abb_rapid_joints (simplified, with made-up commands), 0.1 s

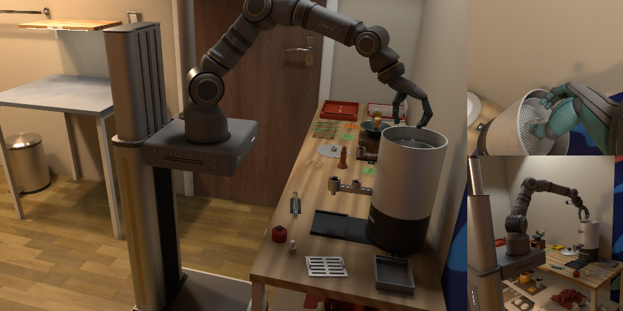R joints -30 34 -48 84 31 36 -10, 616 -48 314, 2 -1 -100, 97 -25 2, 39, tips 13 13 104, 20 65 105, 5 65 105. Torso joints 578. Base. Camera 500 -1077 661, -28 86 -42, 95 31 -1
MoveAbsJ [-30.2,33.5,-48.4,83.6,31.4,36.3,-9.7], v10, fine, tool0;
g_MoveTo 39.5;
Set_thumb [12.6,13.2,104.1];
Set_index [20.2,65.0,105.0];
Set_middle [5.3,65.5,105.2];
Set_torso [578.2];
Set_base [0.0,0.0,0.0];

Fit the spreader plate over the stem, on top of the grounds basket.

MoveAbsJ [-47.5,30.2,-56.7,91.2,24.8,34.9,1.7], v800, fine, tool0;
g_MoveTo 39.8;
Set_thumb [12.8,12.7,104.1];
Set_index [20.1,65.2,105.0];
Set_middle [5.3,65.7,105.2];
Set_base [0.2,-0.2,0.0];
